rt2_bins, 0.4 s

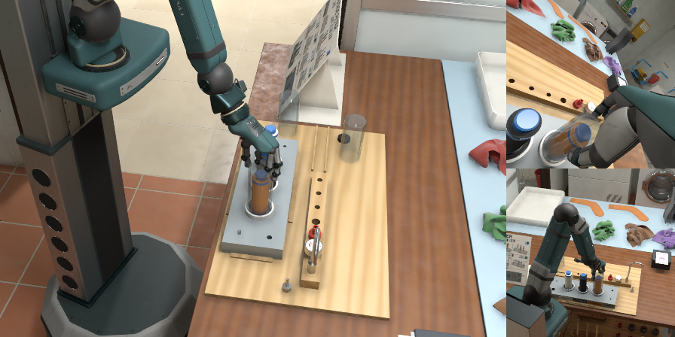R 514 -56 179, 0 0 -100, 99 -15 0, 38, tips 17 12 124, 13 86 125, 6 45 69. Base. Camera 923 -1009 1096, -31 68 -66, 90 43 3

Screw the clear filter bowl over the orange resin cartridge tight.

0 128 128 128 128 128 128 184 106 136 128 148 120 128 128 128 128 128 128 128
